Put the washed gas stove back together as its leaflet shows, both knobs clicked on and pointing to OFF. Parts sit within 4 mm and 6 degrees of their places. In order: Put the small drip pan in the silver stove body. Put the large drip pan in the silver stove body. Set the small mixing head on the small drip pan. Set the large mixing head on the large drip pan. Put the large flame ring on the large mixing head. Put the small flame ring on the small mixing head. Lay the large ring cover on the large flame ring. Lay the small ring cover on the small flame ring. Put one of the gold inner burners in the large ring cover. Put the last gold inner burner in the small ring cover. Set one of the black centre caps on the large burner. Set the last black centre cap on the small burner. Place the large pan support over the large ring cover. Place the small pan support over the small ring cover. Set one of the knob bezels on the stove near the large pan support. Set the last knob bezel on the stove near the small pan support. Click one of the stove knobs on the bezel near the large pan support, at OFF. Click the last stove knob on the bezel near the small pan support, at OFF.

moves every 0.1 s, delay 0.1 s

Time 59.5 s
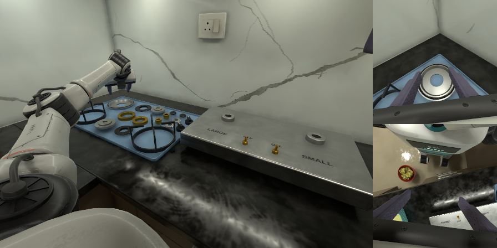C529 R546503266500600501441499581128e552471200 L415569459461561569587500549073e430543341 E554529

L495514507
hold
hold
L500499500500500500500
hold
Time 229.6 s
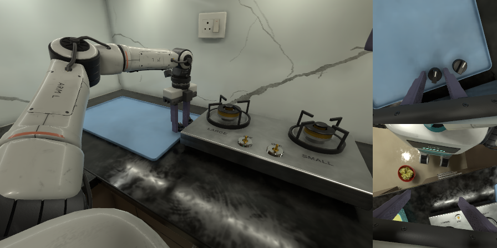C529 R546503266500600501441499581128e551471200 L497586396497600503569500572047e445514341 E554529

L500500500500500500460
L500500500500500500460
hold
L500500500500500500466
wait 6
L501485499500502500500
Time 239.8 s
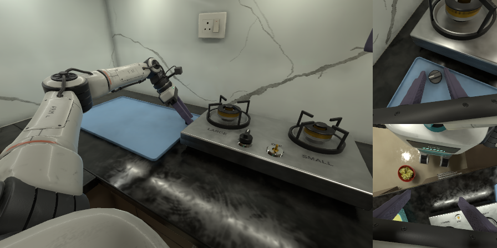C529 R546503266500600501441499581128e552471200 L508585410557582501502500400048e435532343 E554529

hold
L500500500500500500460
L500500500500500500460
L500500500500500500460
hold
L500500500500500500490
L500500500500500500490
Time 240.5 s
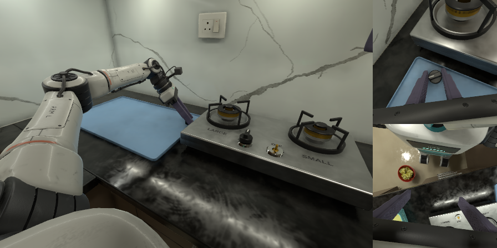C529 R546503266500600501441499581128e552471200 L508585410557582501502500400034e435532343 E554529

L500500500500500500490
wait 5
L500485500
L500470499500501500500
L502458497500503500500
L504454495500505500500
L507451492500506500500
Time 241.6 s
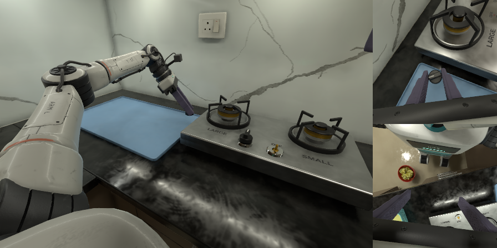C529 R546503266500600500441499581128e552471200 L509568409558582499498500400034e438526343 E554529

L510452487500506500500
L514455481500507501500
L518460476500508500500
L524468470500510500500
L527476465499511500500
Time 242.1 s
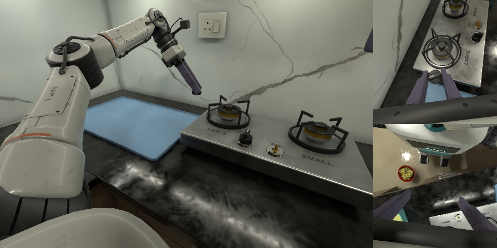C529 R546503266500600500441499581128e552471200 L518545398556582491483501401034e446515342 E554529

L530484462499511500500
L531492460500511500500
L531500459500511499500
L531504459499512499500
L531508460499512500500e508501502
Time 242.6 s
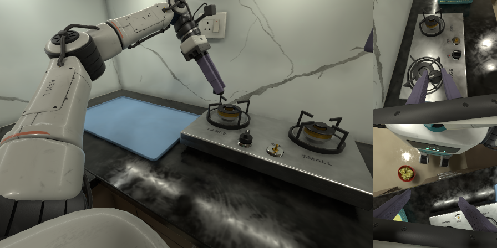C529 R546503266500600500441499581128e552471200 L535541376553582479463500407034e448511341 E554529

L532510460500511500500
L531511461500511499500
L530510460499511499500
L530510460499511500500
L530511461500511500500
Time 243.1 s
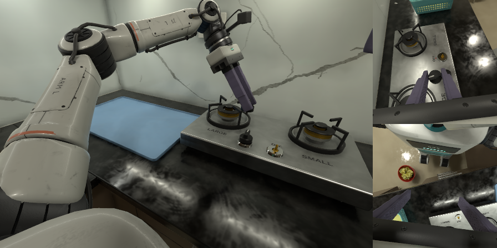C529 R546503266500600500441499581128e552471200 L552547353547582468444500417034e455510341 E554529

L529514462500511499500
L527517465500510499500e521503502
L519522475500508500500
L511524486499505500500
L504515495499502499500
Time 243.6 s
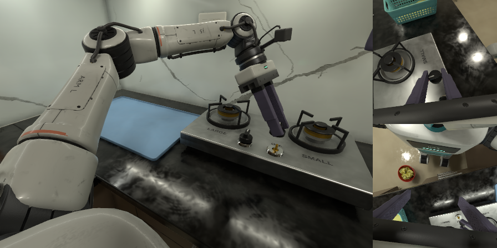C529 R546503266500600501441499581128e551471200 L564557338541582460431500428034e465510342 E554529

hold
hold
hold
L500505500
L500509500
